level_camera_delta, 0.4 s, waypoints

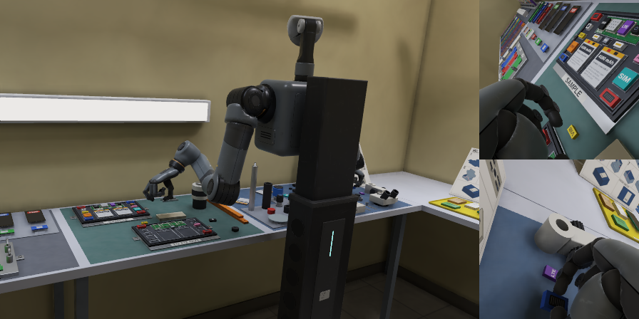R 644 552 2069, 0 100 0, 100 0 10, 5, tips 17 30 107, 25 59 109, 6 45 64, -14 42 56. L -271 509 1493, 4 98 -18, 89 4 45, 18, tips 17 -23 108, 26 -71 109, 6 -43 75, -13 -40 66. Base. Camera 588, 2 21 98, 100 -8 0

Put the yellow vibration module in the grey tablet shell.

R500500500500500500495t501507498i500493496m500500500r500499500 L461547454498461499499t500499500i500500500m500500499r500500500 B500500500
